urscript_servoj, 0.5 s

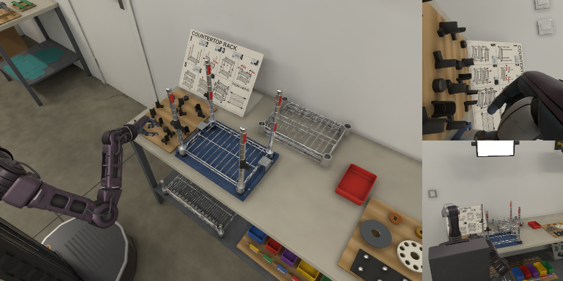R joints 20 29 -17 119 3 -65 -12, 563 -207 115, 58 -43 -69, 78 53 33, 14, tips 13 21 104, 13 58 105, 5 36 62, -8 34 55, -18 33 50. Torso joints 583. Base. Camera 127 -891 934, 48 43 -76, 61 -79 -6
servoj([0.3495, 0.5022, -0.3034, 2.0820, 0.0569, -1.1384, -0.2025])
rq_move(211)
set_thumb([0.013, 0.021, 0.104])
set_index([0.013, 0.058, 0.105])
set_middle([0.005, 0.036, 0.062])
set_ring([-0.008, 0.034, 0.055])
set_little([-0.018, 0.033, 0.050])
set_torso([0.583])
set_base([0.000, 0.000, 0.0000])

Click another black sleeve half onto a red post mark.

servoj([0.6960, 0.1293, -0.5423, 1.5382, -0.2508, -1.3567, -0.2026])
set_thumb([0.014, 0.021, 0.104])
set_middle([0.006, 0.036, 0.062])
set_base([0.000, 0.000, 0.0003])
